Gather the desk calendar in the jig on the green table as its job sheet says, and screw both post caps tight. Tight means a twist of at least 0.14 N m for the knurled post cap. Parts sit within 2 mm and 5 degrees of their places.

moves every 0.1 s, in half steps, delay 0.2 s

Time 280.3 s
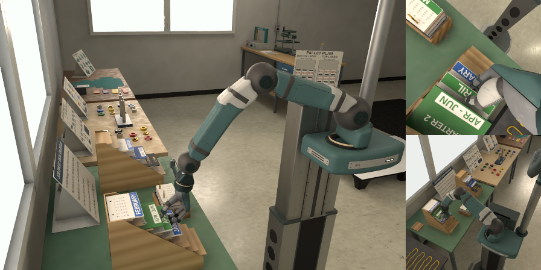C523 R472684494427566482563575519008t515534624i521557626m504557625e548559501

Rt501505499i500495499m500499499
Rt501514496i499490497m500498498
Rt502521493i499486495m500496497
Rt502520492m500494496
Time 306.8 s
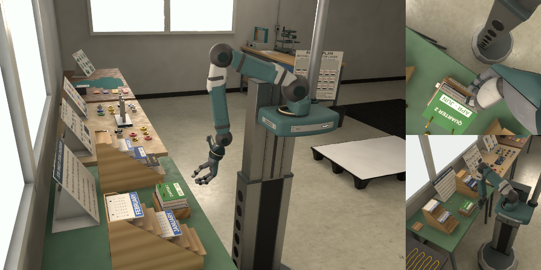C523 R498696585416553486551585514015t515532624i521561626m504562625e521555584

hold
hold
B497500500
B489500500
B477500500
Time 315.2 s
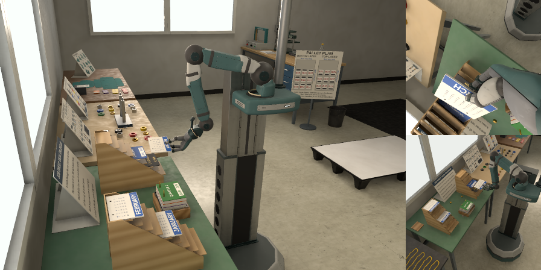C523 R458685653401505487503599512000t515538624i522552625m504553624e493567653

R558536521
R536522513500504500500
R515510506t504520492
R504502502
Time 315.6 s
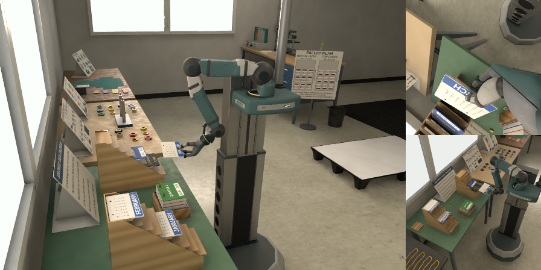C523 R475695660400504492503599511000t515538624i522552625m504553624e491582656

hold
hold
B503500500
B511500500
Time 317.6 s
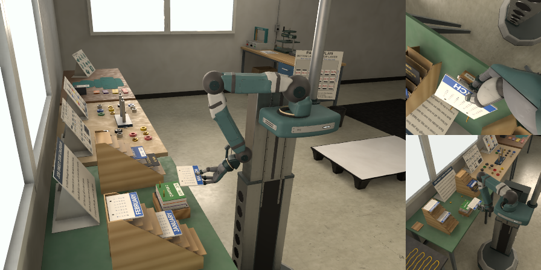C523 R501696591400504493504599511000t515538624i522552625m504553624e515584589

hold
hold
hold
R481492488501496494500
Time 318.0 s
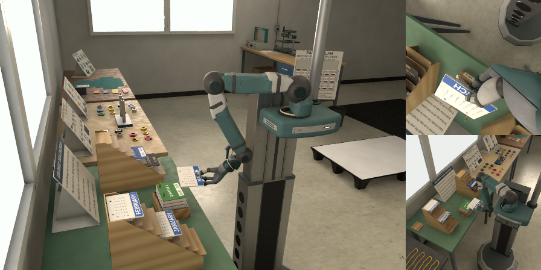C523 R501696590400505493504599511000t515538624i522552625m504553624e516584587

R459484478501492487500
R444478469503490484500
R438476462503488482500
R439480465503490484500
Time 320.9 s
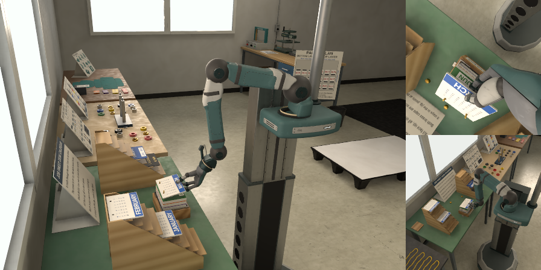C523 R479699578405527482525596515001t516537624i522553625m504553624e518569579

R500498500502500486500t500497500m500508501
R500498500502500486500t499499500m500508502
R499500502503500484500i499501500m500508502
R499500502501500483500m500508502
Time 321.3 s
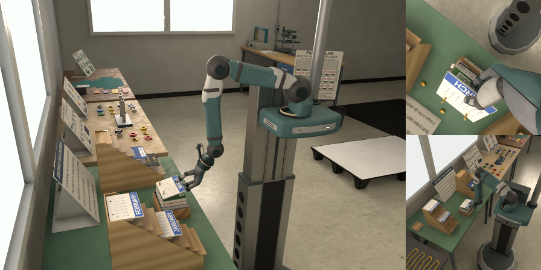C523 R479699578408535482532593516011t516532624i522560625m504557624e519566579

R499500502500500485500
R500500500502500486500m499507502
R504500502502500486500m499507502
R509500504501500487500m499506502
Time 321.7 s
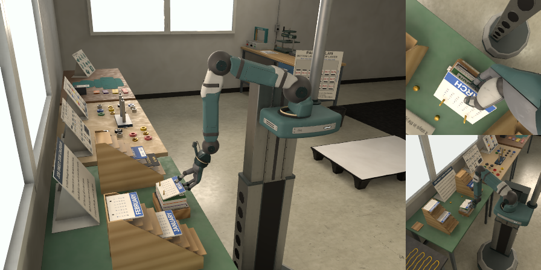C523 R479699578412545483542589517013t515532624i521561625m504560624e520562579

R514502508501502492500m500501501
R524502510m500498500
R541496516499506497500m501495499
R555486519498508499500
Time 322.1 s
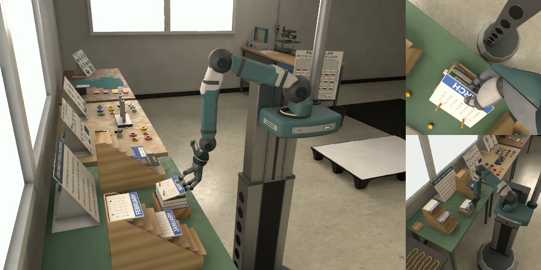C523 R481700579417554484551584518017t515532624i521561625m504567626e520560580

R562480522499508502500
R560476522499506502500
R546482515499504502500
R526488511
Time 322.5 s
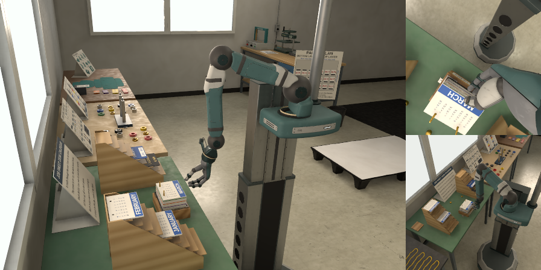C523 R492697583417554487552584514014t515532624i521561625m504562625e522557582

R511494505499502502500
hold
R502502501500500500500
hold
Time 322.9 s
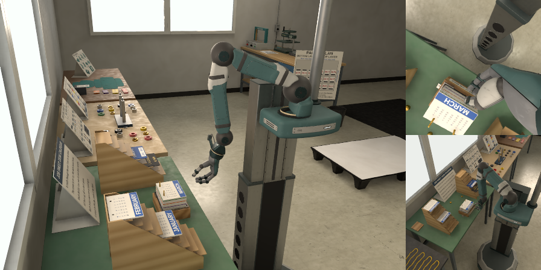C523 R499694585416553489551585513014t515532624i521561625m505562625e523554583

hold
hold
B503500500
B511500500
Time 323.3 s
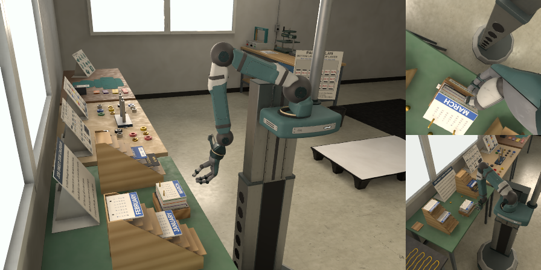C523 R499695586416553489551585513014t515532624i521561625m505562625e522555584

B522500500
B533500499
B543500499
B551500499
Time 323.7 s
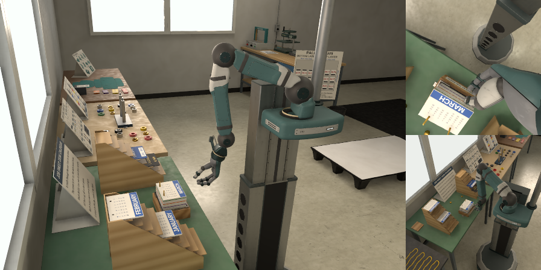C523 R500695582416553489551585513014t515532624i521561625m505562625e524555579

B557500500
B562500500
B565500499
B566500499
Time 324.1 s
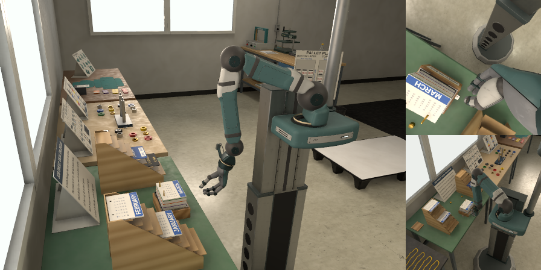C523 R509695558416553489551585513014t515532624i521561625m505562625e531555559

B565500499
B560500500
B555500500
B547500499
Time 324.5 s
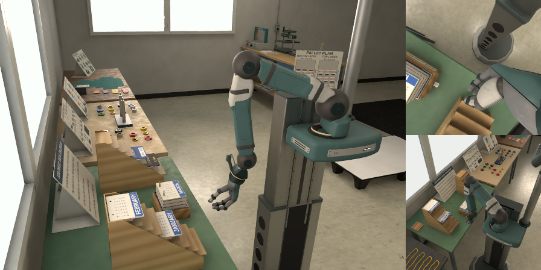C523 R518695531416553490551585513014t515532624i521561625m505562625e540555532

B538500499
B528500500
B517500500
hold
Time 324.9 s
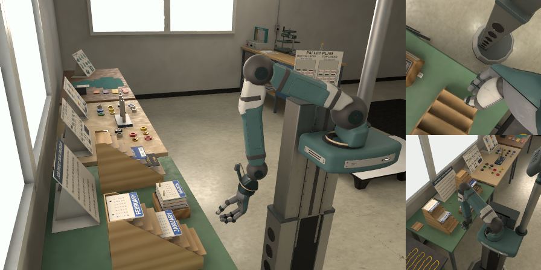C523 R524694513416553490551585513014t515532624i521561625m505562625e547555512

hold
R476486496500498500500 B500500500
R452472486501496498500
R434460476501496498500
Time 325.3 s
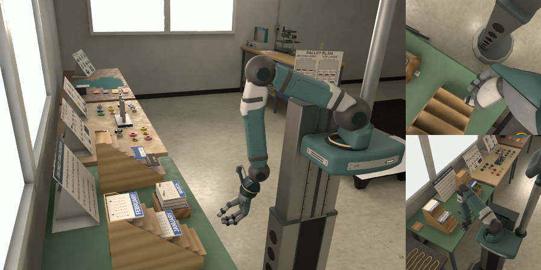C523 R525695511416553490551585513014t515532624i521561625m505562625e549555508

R423454476499496497500
R417452476499496497500
R418452474499494497500
R418452474501496498500
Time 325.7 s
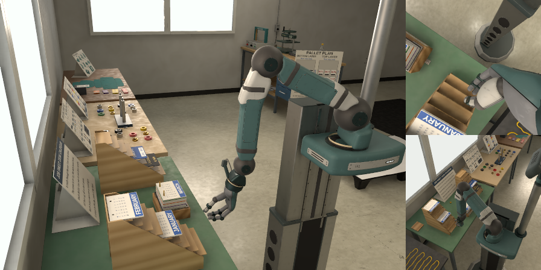C523 R512687506417554487552584514014t515532624i521561625m505562625e552547506

R418452474501496498500
R418452474499496497500
R418452474500496496500
R418452474
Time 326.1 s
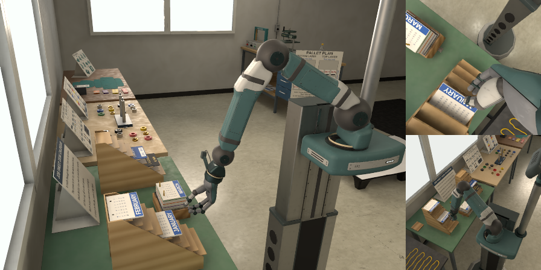C523 R494676501418555485553583516014t515532624i521561625m505562625e556542503

R418454474501496498500
R420462475500496496500
R424472474501498492500
R430486477502498490500
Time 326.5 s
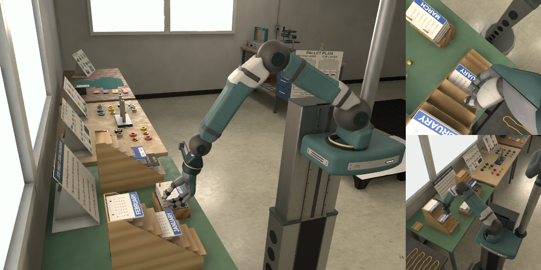C523 R473665495420558482555581518014t515532624i521561625m505562625e556542501

R440498479502498490500
R459502485501498492500
R475502492500500494500
hold
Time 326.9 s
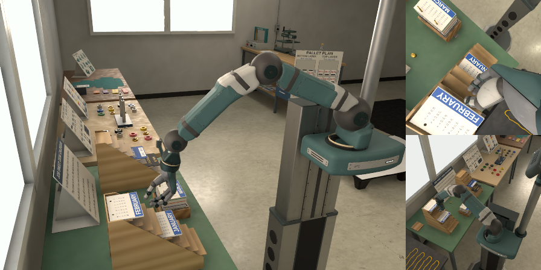C523 R460663490425564482561577519014t515532624i521561625m505562625e551551499

R498500499
R500500500
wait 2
R490504493500498500500
R479506489
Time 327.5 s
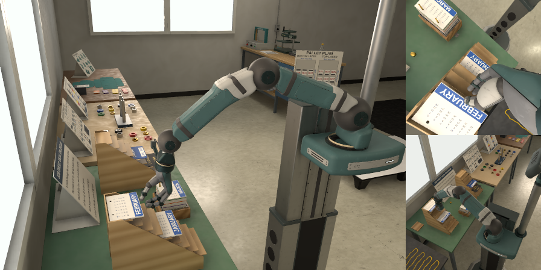C523 R457663489427566482563575519014t515532624i521561625m505562625e549555499

R475506487499498502500
R476504490
R480502491500498500500
R482500492
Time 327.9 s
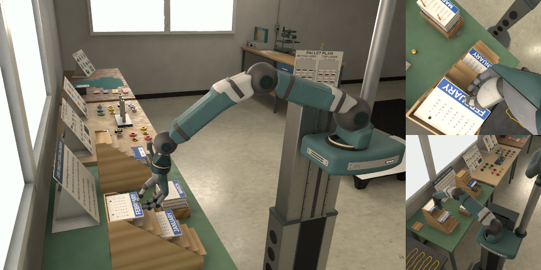C523 R453664487427566481562575520014t515532624i521561625m505562625e548559498

R489500495
hold
hold
hold
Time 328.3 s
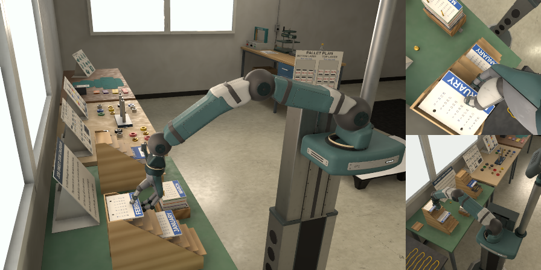C523 R450664485427566480562575521014t515532624i521561625m505562625e546563497

Rt500504500i500496500m500495500
hold
Rt500504500i500496500m500495500
Rt501500500i500501500m500495500
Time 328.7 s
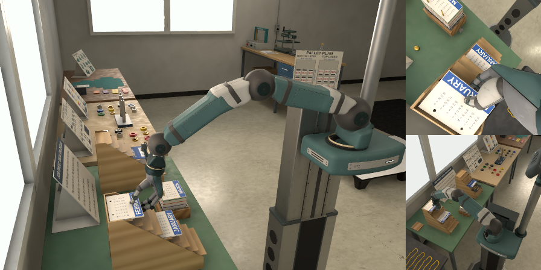C523 R450664486427566480562575521013t515533624i521561625m505561625e546563497

Rt500499500i500501500m500494500
Rt500504499i500497499m500499499
Rt501513496i500492498m500498498
Rt502521493i499487496m500496497
